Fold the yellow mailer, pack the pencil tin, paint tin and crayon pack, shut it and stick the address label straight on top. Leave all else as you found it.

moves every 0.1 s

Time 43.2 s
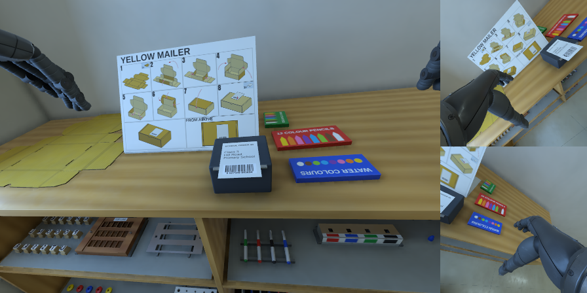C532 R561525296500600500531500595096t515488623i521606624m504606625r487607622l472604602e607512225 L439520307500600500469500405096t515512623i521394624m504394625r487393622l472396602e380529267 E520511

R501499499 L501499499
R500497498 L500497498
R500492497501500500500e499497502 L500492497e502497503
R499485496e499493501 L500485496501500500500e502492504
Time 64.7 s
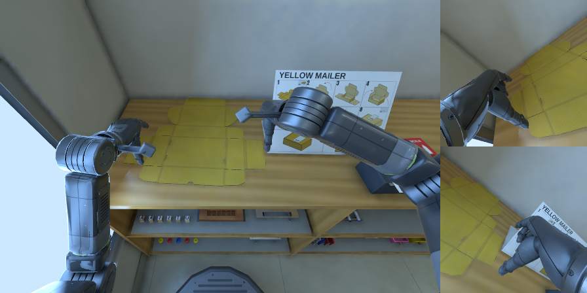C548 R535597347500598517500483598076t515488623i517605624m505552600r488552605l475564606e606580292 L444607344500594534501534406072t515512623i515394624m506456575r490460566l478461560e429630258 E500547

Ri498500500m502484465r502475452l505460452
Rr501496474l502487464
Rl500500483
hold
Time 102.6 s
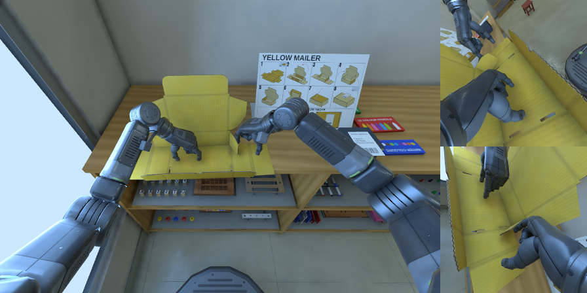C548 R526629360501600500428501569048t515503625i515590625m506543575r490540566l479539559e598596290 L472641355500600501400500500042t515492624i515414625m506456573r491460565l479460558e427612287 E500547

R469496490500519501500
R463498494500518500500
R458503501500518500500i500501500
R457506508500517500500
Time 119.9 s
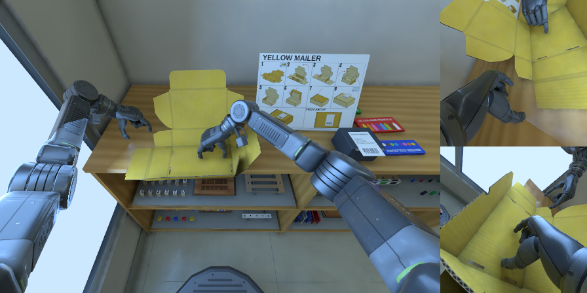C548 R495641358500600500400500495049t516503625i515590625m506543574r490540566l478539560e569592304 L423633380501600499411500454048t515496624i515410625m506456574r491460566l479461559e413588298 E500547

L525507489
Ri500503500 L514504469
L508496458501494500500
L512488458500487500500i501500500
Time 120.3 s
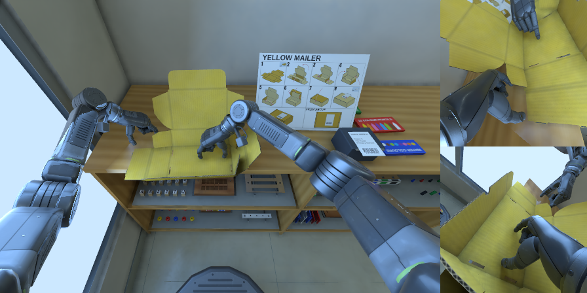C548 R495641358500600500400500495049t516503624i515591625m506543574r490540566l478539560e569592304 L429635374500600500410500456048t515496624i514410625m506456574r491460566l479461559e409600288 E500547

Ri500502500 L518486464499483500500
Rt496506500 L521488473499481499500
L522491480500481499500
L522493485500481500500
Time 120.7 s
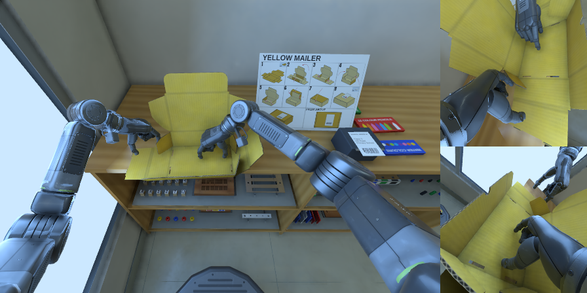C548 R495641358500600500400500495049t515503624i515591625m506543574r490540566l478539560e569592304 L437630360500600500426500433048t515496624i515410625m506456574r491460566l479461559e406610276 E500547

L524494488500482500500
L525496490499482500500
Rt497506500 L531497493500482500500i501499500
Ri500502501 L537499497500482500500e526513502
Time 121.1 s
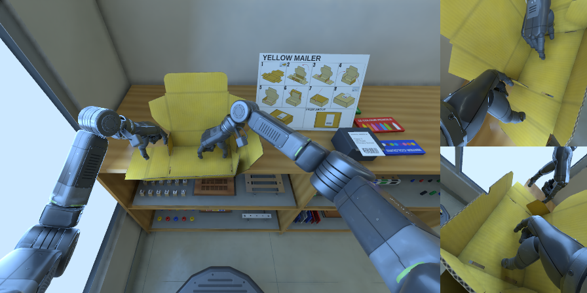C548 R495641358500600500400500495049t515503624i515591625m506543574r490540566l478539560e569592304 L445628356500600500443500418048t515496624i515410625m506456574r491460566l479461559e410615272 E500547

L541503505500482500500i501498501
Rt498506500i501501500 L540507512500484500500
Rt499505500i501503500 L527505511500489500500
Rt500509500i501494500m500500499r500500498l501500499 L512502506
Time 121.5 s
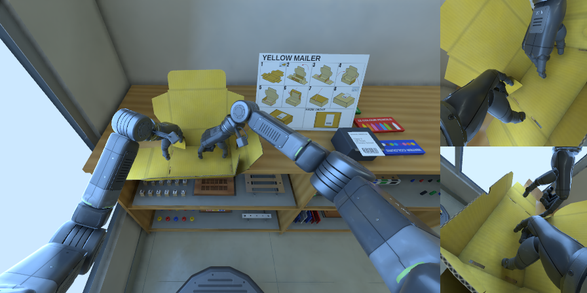C548 R495641358500600500400500495048t515504624i515591626m506543574r490540566l478539560e569592304 L461630358500600500465500406049t515496624i516409626m506456574r491460566l479461559e422619276 E500547

Rt501515500i501486500m500500497r500500497l501500497
Rt501517500i501484500r500500497 Li499500499
Rt500515500i500487500m500500497r500500497l501500497
Rt500508500i500494500m500500497r500500497
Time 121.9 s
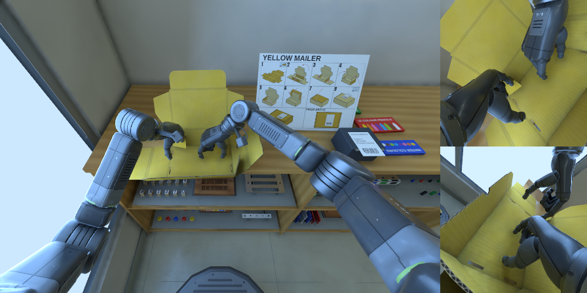C548 R495641358499600500400499495040t515509624i515585626m506543571r490540563l479539557e569592304 L462630359500600500466500406048t515496624i515410625m506456574r491460566l479461559e423619276 E500547

Rt500503500i500498500m500500497r500500497l500500498
Rt500500501i500501500m500500497r500500497l500500498 L498499499500501500500
Rt500499500i500502500m500500497r500501498l500501498 L484496494500507500500
Rt500498500i500503500m500501499l500501499 L468493489500513500500
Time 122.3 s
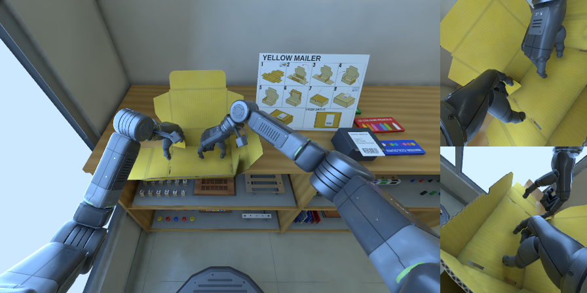C548 R495641358500600500400500495039t515510624i515585626m506543567r490540560l479540554e569592304 L460630358500600500462500407049t515496624i515410625m506456574r491460566l479461559e420619275 E500547

Rt500497500i500504500m500500501r500501501l500501501 L459494491500517500500
Rm500500502r500501502l500500502 L461497497500519500500
Rt499496500i500505500m500500503r500500502l500499502 L467500503499519500500
Rt500496500r500500502l500499502 L471502505499517500500
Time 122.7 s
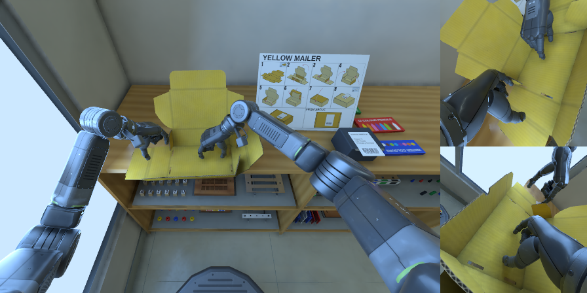C548 R495641358500600500400500495040t515509624i515585626m506544569r491541561l479540555e569592304 L445628356500600500440500420049t515496624i515409625m506456574r491460566l479461559e409614273 E500547

Rm500500502r500500502 L472505493500510500500
Rm500500502l501500502 L471509477i500501500
Rt499495500r499500502 L469511465500498500500
L470511463500495500500e481508457
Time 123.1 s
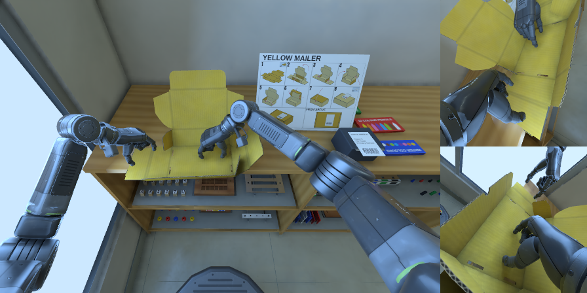C548 R495641358499600500400499495040t516509624i515585626m506544571r490541563l479540558e569592304 L433632349500600500434500425048t515496624i515410625m506456574r491460566l479461559e400614264 E500547

Rm500500501 L480508473e489506469
hold
L500500499
hold
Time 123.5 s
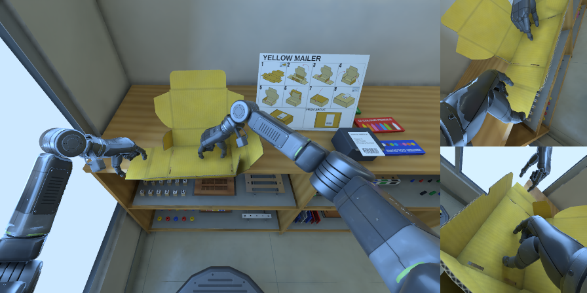C548 R495641358499600500400499495041t515509624i515586626m506544572r490541564l479540558e569592304 L428634342500600500437500423048t515496624i515410625m506456574r491460566l479461559e398615256 E500547

Ri500504500
hold
hold
L500500501
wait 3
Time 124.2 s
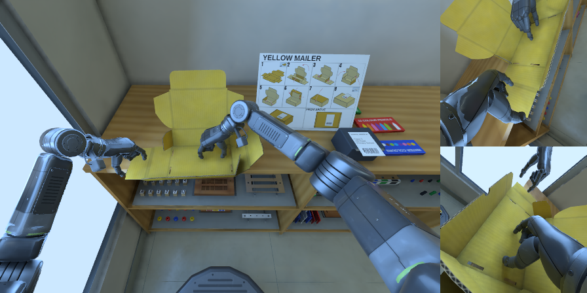C548 R495641358499600500400499495041t515509624i515586626m506544572r490541564l479540558e569592304 L427634342500600500437500423048t515496624i515410625m506456574r491460566l479461559e398615256 E500547

L500500479500499500500
L500500457500498500500
L500500443500498500500
L502499445500498500500e494503448
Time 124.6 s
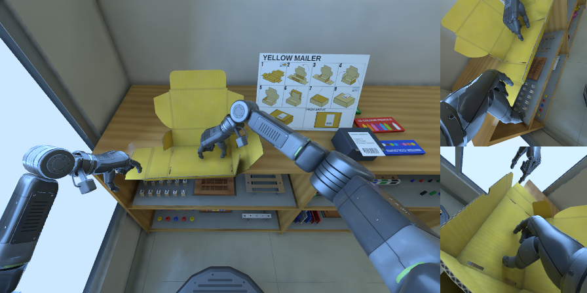C548 R495641358499600500400499495041t515509624i515586626m506544572r490541564l479540558e569592304 L427634326500600501439501421048t515496624i515410625m506456575r491460566l479461559e394616243 E500547

L512503458
L523507475499499500500
L523506497
L518501514499502500500i501496500
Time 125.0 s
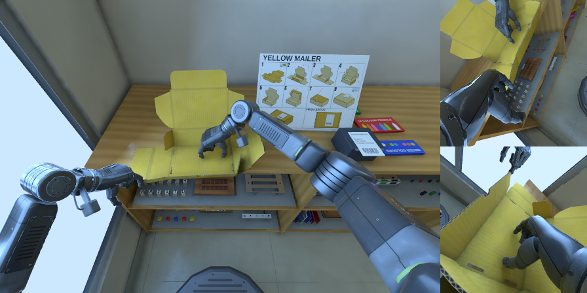C548 R495641358499600501400499495043t514507624i514585626m506544572r490541564l479540558e570592305 L433635317500600501440501420044t515496624i513418626m506456575r491460566l479461559e396619233 E500547

L513494530499505500500i502490500
L512490539498508500500i502485499
L517488542498512500500i503484499
L525488538499516500500i504487499
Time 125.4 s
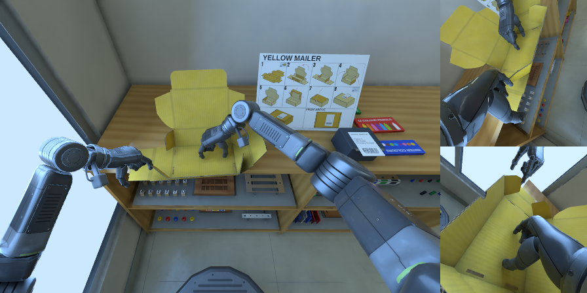C548 R495641358499600500400499495046t513503624i515585626m506544572r490541564l479540558e570592304 L438631332501600500431501427049t515496624i514408625m506456574r491460566l479461559e397617249 E500547

L534492528499518501500e517496546
L540495518500519501500e521499539
L543500505500518500500i501500500
L540504496500516500500i500501500
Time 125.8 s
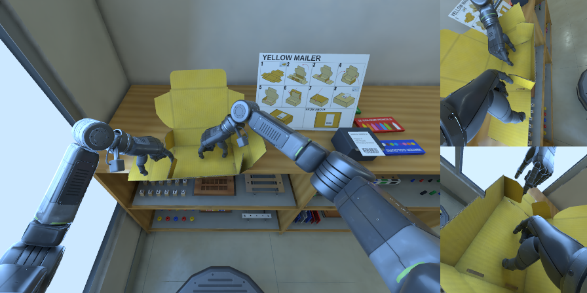C548 R495641358499600500400499495046t514503624i515585626m506544572r490541564l479540558e569592304 L453630337500600499415500447052t515497624i517404625m506456574r491460566l479461559e403616264 E500547

L527504493500510500500i500503500
Li500503500
Li499503500
Li499503500
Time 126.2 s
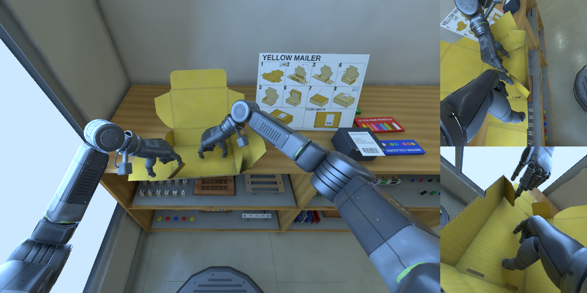C548 R495641358499600500400499495046t514503624i515585626m506544572r490541564l479540558e569592304 L457631336500600500412500452050t515497624i516407625m506456574r491460566l479461559e406617266 E500547

hold
Li500502500
hold
L497499501500499500500
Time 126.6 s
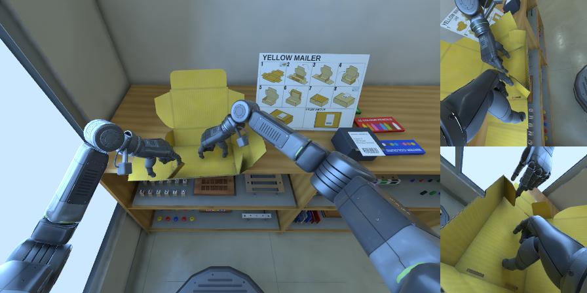C548 R495641358499600500400499495046t514503624i515585626m506544572r490541564l479540558e569592304 L457631336500600500412500452049t515497624i515410625m506456574r491460566l479461559e406617266 E500547

L482496505500493500500
L465494508500487500500i500501501
L457496502500483500500
L459501492500482500500
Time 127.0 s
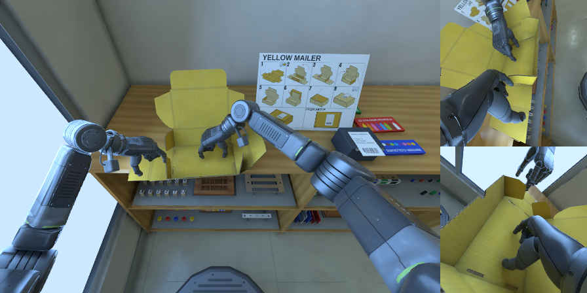C548 R495641358499600500400499495046t514503624i515585626m506544572r490541564l479540558e569592304 L444629337500600500423500437048t515497624i515410626m506456574r491460566l479461559e401616262 E500547

L464504488500482500500i500499500
L467505488500482500500e491504469
L470505489500482501500
L472506490500483501500
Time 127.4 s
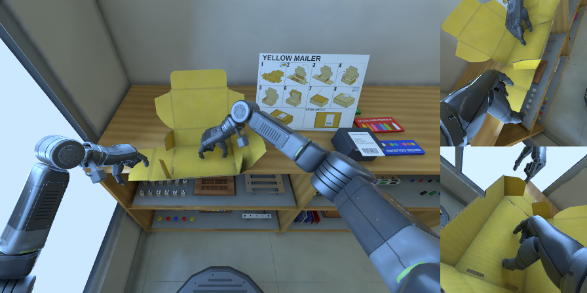C548 R495641358499600500400499495046t514503624i515585626m506544572r490541564l479540558e569592304 L431631332500600500441500419049t515497624i515409626m506456574r491460566l479461559e397617249 E500547

L482504494500489501500
L493501498
L500499500500499500500
hold
hold
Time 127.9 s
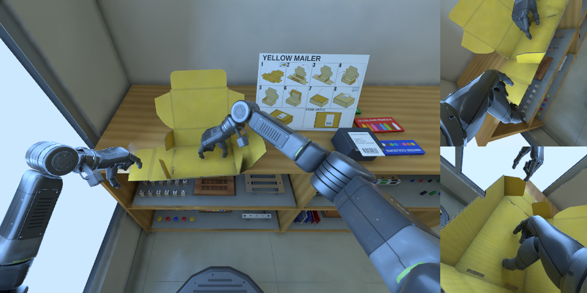C548 R495641358499600500400499495046t513503624i515585626m506544572r490541564l479540558e569592304 L428632331500600500447500415049t515497624i515409626m506456574r491460566l479461559e396617245 E500547

L500505501505496497500t501497497i500504494
L500510502511491495500t501492490i500510485
L499514501514488494500t501489483i501511483
L499513501515488493500t500491486i500506490
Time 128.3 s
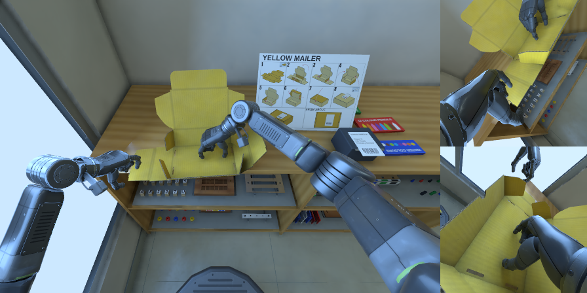C548 R495641358499600500400499495046t513503624i515585626m506544572r490541564l479540558e569592304 L428635332505599512456513411034t516488615i516420612m506456574r491460566l479461559e400621237 E500547

L499514501515488493500t500497493i501503496
L499516502516488494500t499499500i500502499
L498520504516489495500t500492500i501508497m500500497r499500498l500499498
L496524507515490495500t499499500i500502499m500500499r499500500l500499500
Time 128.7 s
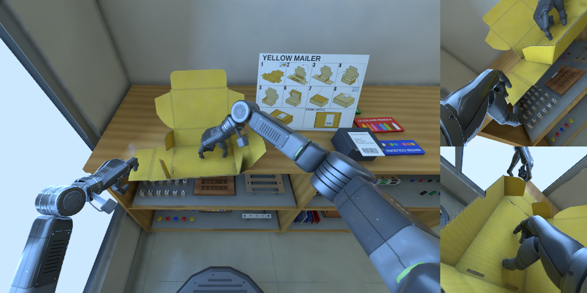C548 R495641358499600501400499495046t513503624i515585626m506544572r490541564l479540558e569592304 L427642334510593535473536411027t516482608i516425607m506456574r490460565l479461559e411628223 E500547

L497518514510493497500t501494497i501506498m500500498r500500499l500500499
L499509521505497499500t500503498i499496501m500500502r500500501l500500501e512507512
L501493524502501500500r500500501
L502482520500503500500
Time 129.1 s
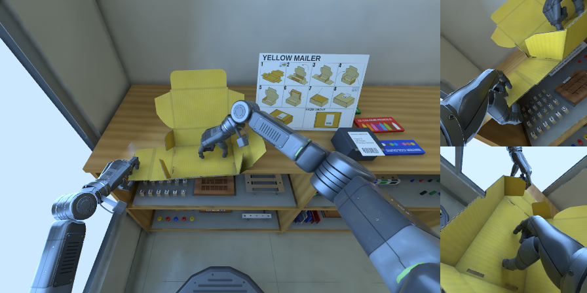C548 R495641358499600501400499495046t513503624i515585626m506544572r490541564l479540558e569592304 L426646340511589544479545413024t516480606i517427607m506457574r490460565l478461559e416630224 E500547

L505468515499506500500t500501500
L511459512499508500500
L517455511499509501500
L523457510499510501500
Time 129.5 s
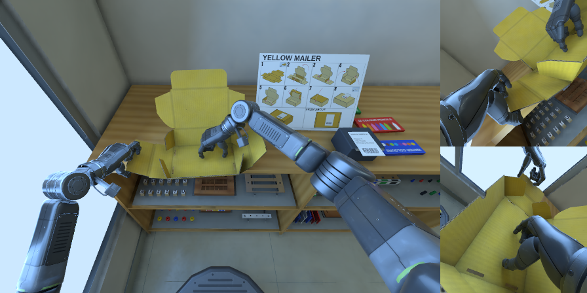C548 R495641358499600501400499495046t513503624i514585626m506544572r490541564l479540558e569592304 L430631346515590542470544416028t516483606i516424608m506456575r490460566l478460559e410628235 E500547

L529461508499510500500e495494533
L535465505499509500500
L540470504499509500500
L542476503499508500500
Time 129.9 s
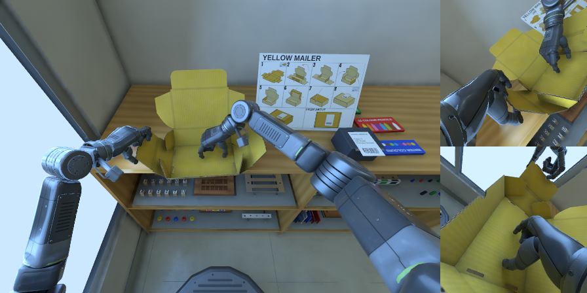C548 R495641358499600501400499495046t513503624i515585626m506544572r490541564l479540558e569592304 L443617348519590539459543420028t516483606i516424608m506456575r490460566l478460559e409625248 E500547

L545481503499507500500
L546487503499505500500
L546493504
L543499504500501500500e528506515
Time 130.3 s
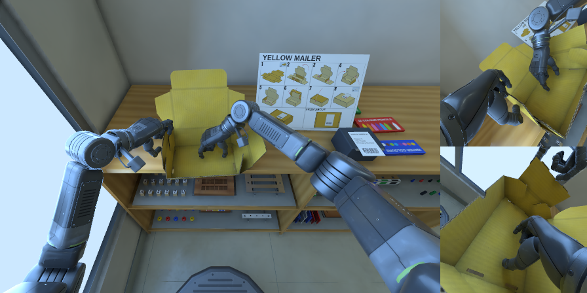C548 R495641358499600501400499495046t514503624i515585626m506544572r490541564l479540558e569592304 L461612349522591536453542422028t516483606i516424608m506456575r490460566l478460559e415625258 E500547

L535505503t501500500
L528509502
L522512501
L518513501
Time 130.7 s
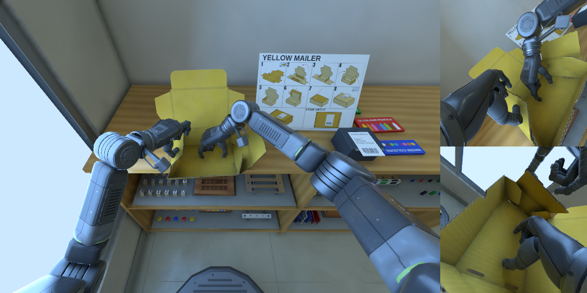C548 R495641358499600501400499495046t514503624i515585626m506544572r490541564l479540558e569592304 L472614350522591536453542422028t515483606i516424608m506456575r490460566l478460559e424628260 E500547

L512509501
hold
L501501501500500500500t502501500
hold
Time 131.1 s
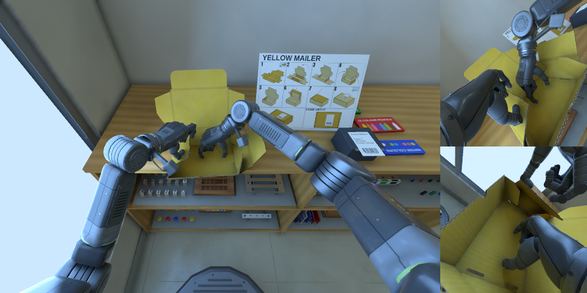C548 R495641358499600501400499495046t514503624i515585626m506544572r490541564l479540558e569592304 L476617350522591536453542423027t516482606i516424608m506456575r490460566l478460559e426629259 E500547

hold
hold
L500500500
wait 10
L480492499t501501501
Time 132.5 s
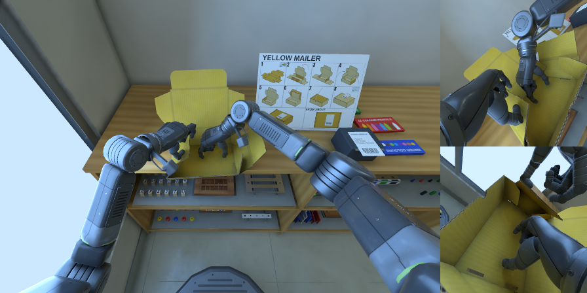C548 R495641358499600501400499495046t514503624i515585626m506544572r490541564l479540558e569592304 L476617350522591536453542423028t516483606i516424608m506456575r490460566l478460559e425629259 E500547

L459485497
L445488496e465491490
L445497496500499500500e468492483
L445507497500496500500e473495476
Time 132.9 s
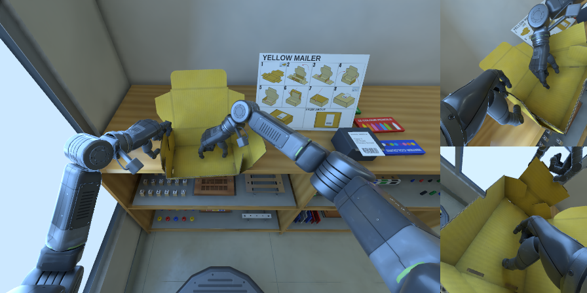C548 R495641358499600501400499495046t514503624i515585626m506544572r490541564l479540558e569592304 L455613349521591536454542422028t517483607i516424608m506456575r490460566l478460559e414626255 E500547

L447510496500494499500t500500499e478496473
L453500491501493499500t499499499e481496477
L461486488501494500500e482494484
L477486491
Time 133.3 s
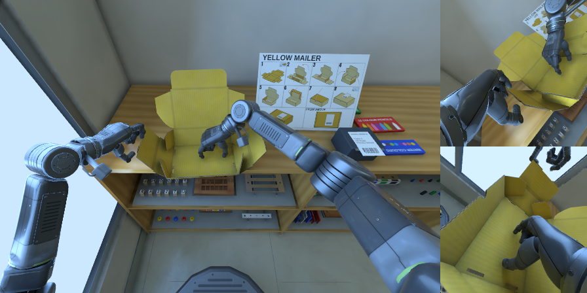C548 R495641358499600501400499495046t514503624i515585626m506544572r490541564l479540558e569592304 L437612345519590539461544419028t516483606i516424608m506456575r490460566l478460559e405624246 E500547

L491493496
hold
hold
hold
L500495501495496496500
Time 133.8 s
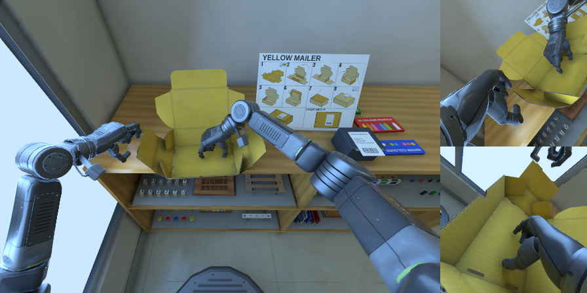C548 R495641358499600501400499495046t514503624i515585626m506544572r490541564l479540558e569592304 L436611344519590539461543419028t516483606i516424608m506456575r490460566l478460559e404623245 E500547

L500491500491492491500
L502489500489491489500
L504491501489491489500
L509494503489491489500
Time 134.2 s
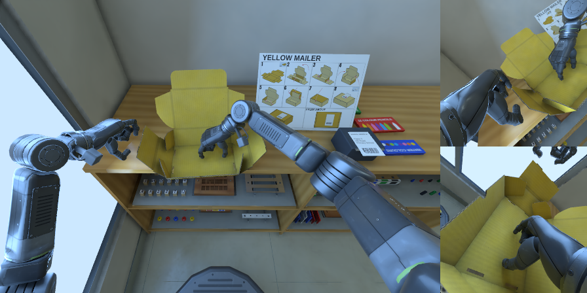C548 R495641358499600501400499495046t514503624i515585626m506544572r490541564l479540558e569592304 L436608344527592529476536410028t516482606i516424608m506456575r490460566l478460559e405622251 E500547

L513497504489491489500
L517498505489491489500
L519499505489490489500
L520500506489490488500
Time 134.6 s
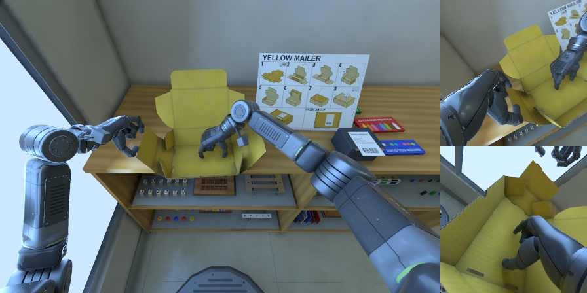C548 R495641358499600501400499495046t514503624i515585626m506544572r490541564l479540558e569592304 L443607345539590520493524403028t516482606i516424608m506456575r490460566l478460559e410623257 E500547

L520501506489491489500
L520501506489491489500
L520501505489491489500
L520501505489491489500
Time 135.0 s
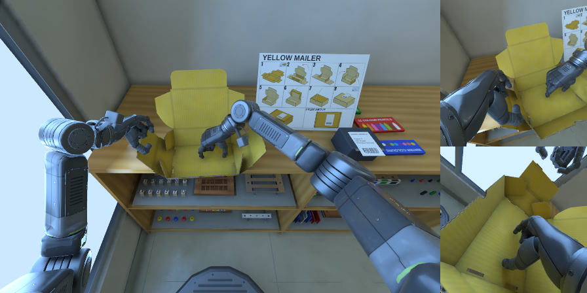C548 R495641358499600501400499495046t514503624i515585626m506544572r490541564l479540558e569592304 L451607347551585512509509401028t516482606i516424608m506456575r490460566l478460559e417624263 E500547

L519502505489491489500
L520501506489491488500
L519501505489491489500
L512500503493494494500
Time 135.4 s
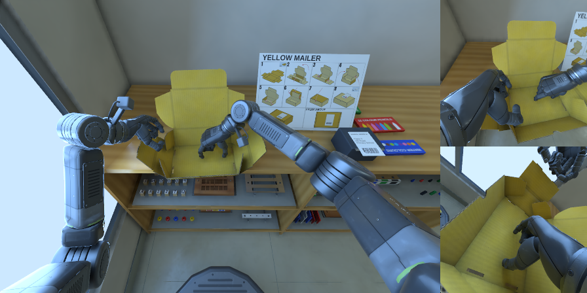C548 R495641358499600501400499495046t514503624i515585626m506544572r490541564l479540558e569592304 L459608349563578506521491403028t516482606i516424608m506456575r490460566l478460559e425625268 E500547

L505500501
hold
hold
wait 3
L499500500
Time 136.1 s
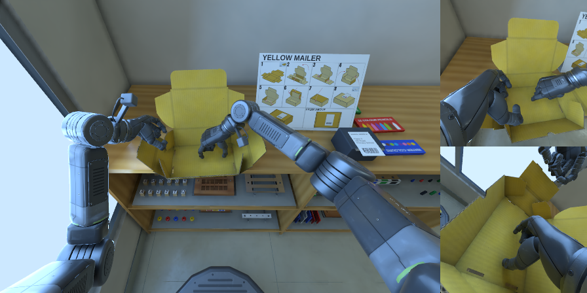C548 R495641358499600501400499495046t514503624i515585626m506544572r490541564l479540558e569592304 L461608349564577506523489403028t516482606i516424608m506456575r490460566l478460559e427625268 E500547

hold
L499499500500500499500
hold
hold
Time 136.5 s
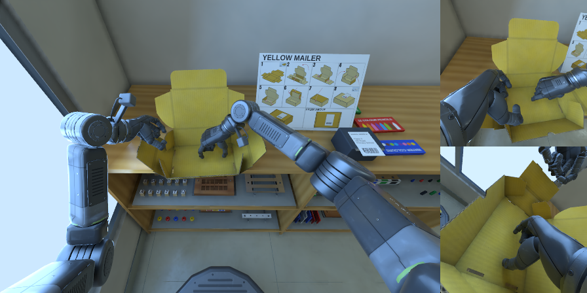C548 R495641358499600501400499495046t514503624i515585626m506544572r490541564l479540558e569592304 L460608349565576506523488403028t516482606i516424608m506456575r490460566l478460559e426625268 E500547

hold
Lt500501501i500497501
Lt501510509i499485505m499496511r500501505l501501501
Lt502525513i501466505m498475533r498491529l501501516
Lt500540507i504457500m497436538r495455548l497481540
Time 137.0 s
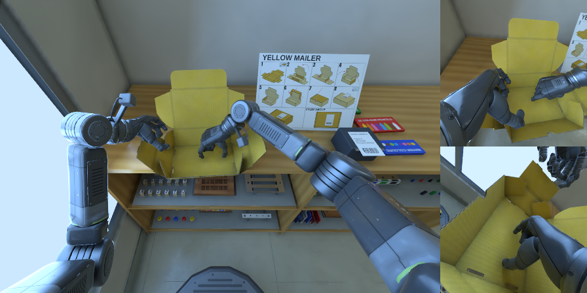C548 R495641358499600501400499495046t514503624i515585626m506544572r490541564l479540558e569592304 L460608349565576506523488403050t517493616i515406613m505451590r491460576l479462564e427625268 E500547

Lt498542492i506465494m499422520r493420535l492438539
Lt496528488i504481493m500444500r499421507l488418508
Lt498513490m501475493r502454490l494439486
Lt500506495m500490496r503482491l499472481
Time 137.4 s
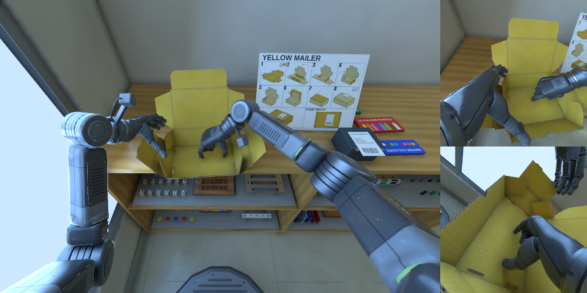C548 R495641358499600501400499495046t514503624i515585626m506544572r490541564l479540558e569592304 L460608349565576506523488403096t514534609i521371607m504375611r486375608l468384593e427625268 E500547

Lt501502497m500494498l501491490
L500507502
L500519504m500499499
L500529505501499501500
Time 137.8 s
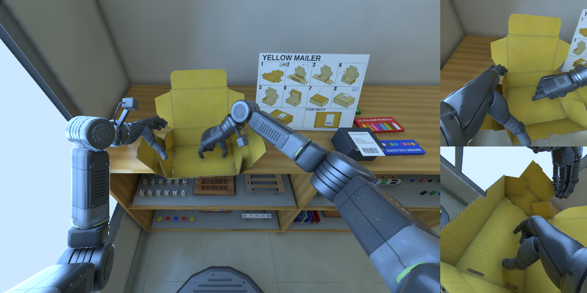C548 R495641358499600501400499495046t514503624i515585626m506544572r490541564l479540558e569592304 L460613350564576506523488403096t515536606i521371607m504369608r487369605l470377586e427626267 E500547

L499532506
L499530504500499500500
L499524502498499499500
L500518499e506505491
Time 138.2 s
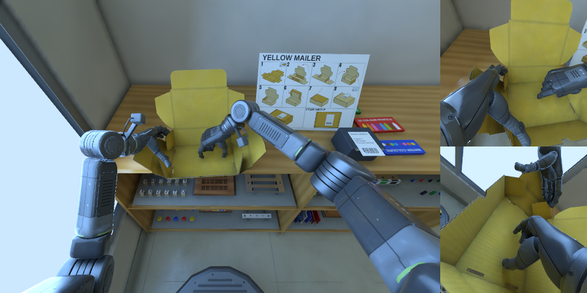C548 R495641358499600501400499495046t514503624i515585626m506544572r490541564l479540558e569592304 L460623351564576507524488404096t515536606i521371607m504369608r487369605l470377586e428629261 E500547

L501513496498500500500
L502510492
L502507489500501500500i498500501
L503506488502502500500m501503502
